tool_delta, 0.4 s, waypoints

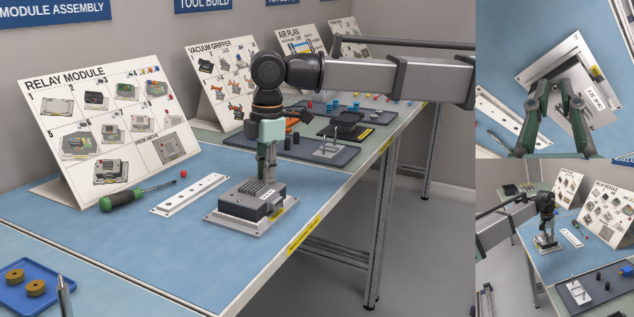R 59 382 872, 0 100 0, 40 0 -92, 17. Camera 446, 0 37 93, 100 1 0

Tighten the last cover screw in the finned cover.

R500500500500500367500
